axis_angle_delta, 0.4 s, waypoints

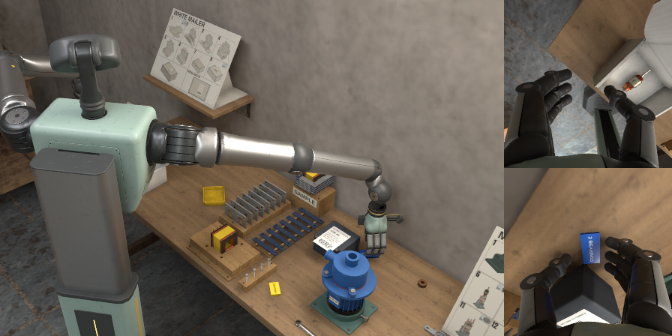R 283 -829 843, -1 -1 -100, -97 -25 1, 52, tips 0 -35 145, 23 34 147, 0 34 146, -23 34 147. L 616 299 970, 6 -1 -100, 5 -100 2, 50, tips 0 35 145, 23 -32 146, 0 -33 147, -23 -33 147. Base. Camera -1163 -610 2160, 81 11 -58, 15 -99 2

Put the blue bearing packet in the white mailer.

right position: -0.3 0.0 -3.1; rotation: 0.17 0.19 -0.97 0.5; gripper: 5.2; thumb: 0.0 0.0 0.0; index: 0.0 0.0 0.0; middle: 0.0 0.0 0.0; ring: 0.0 0.0 0.0
left position: 0.0 0.1 0.0; gripper: 5.0; thumb: 0.0 0.0 0.0; index: 0.0 -0.1 0.0; middle: 0.0 0.0 0.0; ring: 0.0 0.0 0.1
base: 0.0 0.0 0.0
